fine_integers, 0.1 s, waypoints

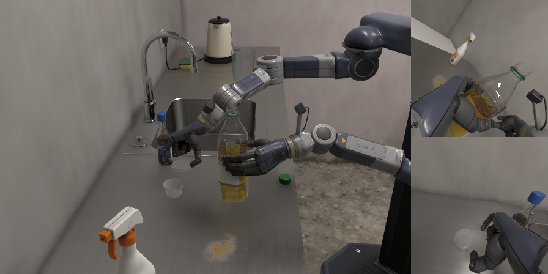R 751 -338 75, 41 28 -87, 58 -82 0, 35, tips 17 13 114, 15 80 115, 6 45 63, -10 43 56, -22 42 50. L 681 -180 162, 43 -89 -18, -90 -44 0, 74, tips 13 -4 124, 20 -93 125, 3 -93 125, -13 -93 122, -27 -89 109. Camera 1326 551 729, -53 -70 -47, -79 62 -4
75119,-33795,7472,-27596,-8799,-7396,3486,1694,1254,11391,1519,7994,11466,648,4485,6300,-994,4308,5598,-2198,4203,5050,68083,-17991,16157,16950,-10579,14091,7390,1321,-408,12423,1979,-9284,12528,302,-9313,12526,-1289,-9254,12166,-2724,-8945,10911

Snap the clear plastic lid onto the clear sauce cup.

78784,-32184,7195,-27518,-8818,-7400,1986,1712,1935,11312,1590,7356,11331,648,4488,6292,-1011,4290,5589,-2162,4205,5040,64542,-14135,16579,15713,-11532,13204,5950,1709,-4669,11735,1993,-6603,12364,387,-7932,12354,-1226,-8591,12179,-2723,-8815,10988
